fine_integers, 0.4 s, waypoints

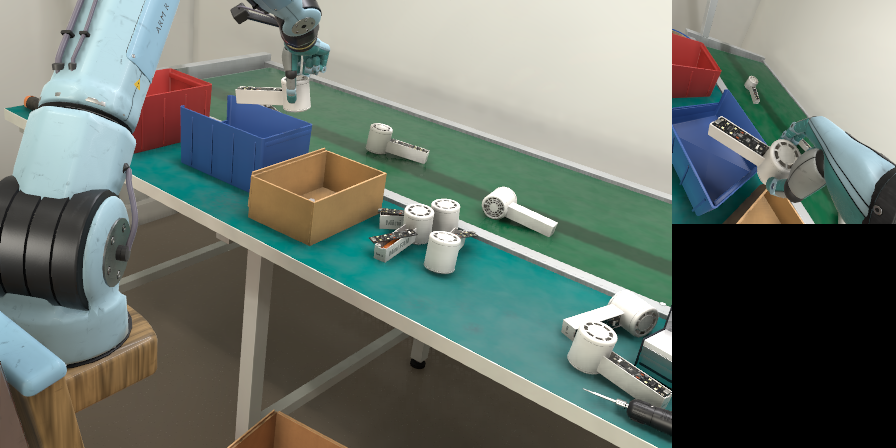R 956 273 214, 17 10 -98, 85 49 20, 48, tips 15 14 124, 24 77 125, 7 76 125, -10 42 56, -22 42 51. Camera -132 -685 628, 72 54 -43, 64 -76 11
95624,27289,21374,15221,26222,2694,4772,1515,1365,12428,2374,7681,12510,664,7594,12478,-995,4205,5615,-2184,4193,5096

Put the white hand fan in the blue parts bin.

96085,35389,21405,15408,26019,2743,3310,1713,3667,12023,2253,6545,12315,638,6474,12196,-1006,4225,5603,-2148,4195,5082
